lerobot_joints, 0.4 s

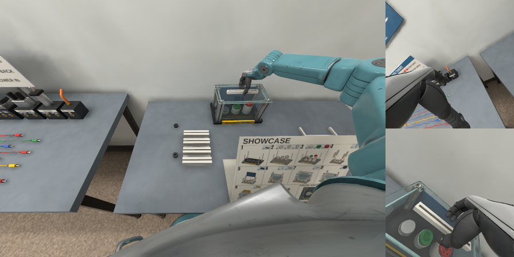R joints 94 61 -105 72 69 -43 45, 602 -492 965, 2 2 -100, 94 -35 2, 44, tips 15 17 124, 24 76 125, 6 76 126. L joints 67 70 -18 118 77 -105 34, 424 377 1212, 0 0 -100, -100 0 0, 96, tips 15 12 123, 21 -106 124, 4 -106 125. Torso joints 342. Base. Head -20 52. Camera 127 -26 1391, 58 -21 -79, -34 -94 0
{"right_j1.pos": 94.2, "right_j2.pos": 61.4, "right_j3.pos": -104.6, "right_j4.pos": 72.0, "right_j5.pos": 68.7, "right_j6.pos": -43.2, "right_j7.pos": 44.7, "right_grip.pos": 46, "right_thumb_x.pos": 15.2, "right_thumb_y.pos": 17.0, "right_thumb_z.pos": 124.2, "right_index_x.pos": 23.5, "right_index_y.pos": 76.1, "right_index_z.pos": 125.0, "right_middle_x.pos": 5.9, "right_middle_y.pos": 75.9, "right_middle_z.pos": 125.6, "left_j1.pos": 67.1, "left_j2.pos": 70.2, "left_j3.pos": -18.4, "left_j4.pos": 118.4, "left_j5.pos": 77.4, "left_j6.pos": -104.7, "left_j7.pos": 34.1, "left_grip.pos": 100, "left_thumb_x.pos": 15.2, "left_thumb_y.pos": 12.0, "left_thumb_z.pos": 123.1, "left_index_x.pos": 21.2, "left_index_y.pos": -105.7, "left_index_z.pos": 124.2, "left_middle_x.pos": 4.1, "left_middle_y.pos": -106.2, "left_middle_z.pos": 125.3, "t1.pos": 341.6, "forward.pos": 0.0, "left.pos": 0.0, "turn_left.pos": 0.0, "pan.pos": -19.9, "tilt.pos": 51.9}

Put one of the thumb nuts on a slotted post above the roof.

{"right_j1.pos": 101.8, "right_j2.pos": 64.2, "right_j3.pos": -105.4, "right_j4.pos": 83.2, "right_j5.pos": 65.5, "right_j6.pos": -52.2, "right_j7.pos": 51.5, "right_grip.pos": 46, "right_thumb_x.pos": 14.7, "right_thumb_y.pos": 16.7, "right_thumb_z.pos": 124.3, "right_index_x.pos": 23.5, "right_index_y.pos": 76.1, "right_index_z.pos": 125.0, "right_middle_x.pos": 5.8, "right_middle_y.pos": 75.7, "right_middle_z.pos": 125.6, "left_j1.pos": 67.5, "left_j2.pos": 70.0, "left_j3.pos": -18.4, "left_j4.pos": 118.2, "left_j5.pos": 77.4, "left_j6.pos": -105.0, "left_j7.pos": 34.0, "left_grip.pos": 100, "left_thumb_x.pos": 15.2, "left_thumb_y.pos": 12.0, "left_thumb_z.pos": 123.1, "left_index_x.pos": 21.2, "left_index_y.pos": -105.7, "left_index_z.pos": 124.2, "left_middle_x.pos": 4.1, "left_middle_y.pos": -106.2, "left_middle_z.pos": 125.3, "t1.pos": 340.3, "forward.pos": 0.0, "left.pos": -0.1, "turn_left.pos": 0.0, "pan.pos": -19.8, "tilt.pos": 51.9}
